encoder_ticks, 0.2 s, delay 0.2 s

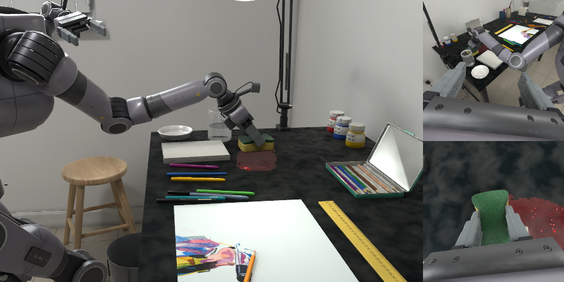R joints 49 -12 48 83 -39 -72 170, 578 -478 779, 47 -39 -79, -61 -79 3, 43. L joints 53 25 -20 112 -80 82 -35, 399 50 1062, -1 -94 -33, -97 9 -23, 94. Torso joints 268. Camera -412 -1098 1158, 74 59 -32, 62 -78 0
2607,1912,2591,2989,1606,1232,3987,43,2654,2329,1819,3323,1142,2976,1644,94,268

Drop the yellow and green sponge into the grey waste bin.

2552,1910,2621,3126,1652,1177,3881,41,2655,2329,1819,3322,1142,2976,1645,94,267
